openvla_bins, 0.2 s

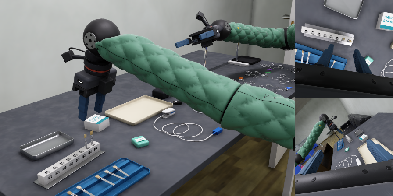R 160 -215 1262, -69 33 -65, -65 12 75, 110. L -150 36 885, -21 85 48, 55 -30 78, 50. Camera 495, -1 -93 -36

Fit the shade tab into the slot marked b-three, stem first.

128 128 128 128 128 128 255 129 125 126 128 128 128 117
